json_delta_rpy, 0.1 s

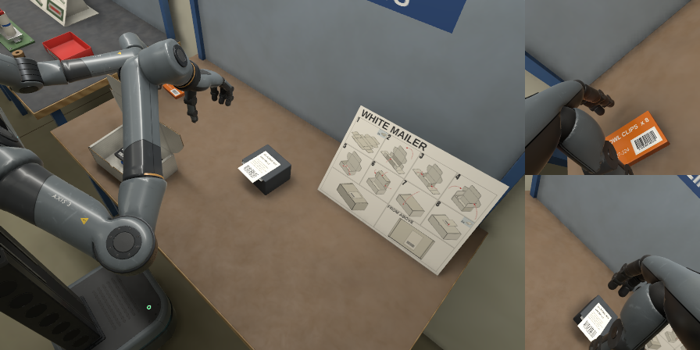R 524 -213 1211, 0 0 -100, 97 25 0, 72, tips 17 2 123, 28 90 125, 6 91 125, -17 91 121. L 683 326 914, 4 -2 -100, -100 -5 -3, 96, tips 17 12 122, 29 -106 124, 6 -106 125, -13 -40 69. Base. Camera 176 -841 1811, 40 48 -78, 76 -65 0

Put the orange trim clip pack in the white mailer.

{"left": {"position": {"x": 0.5, "y": -0.3, "z": -0.6}, "thumb": {"thumb_x": -0.1, "thumb_y": -1.7, "thumb_z": 0.5}, "index": {"index_x": 0.2, "index_y": 1.1, "index_z": 0.5}, "middle": {"middle_x": 0.0, "middle_y": 1.0, "middle_z": 0.1}}}
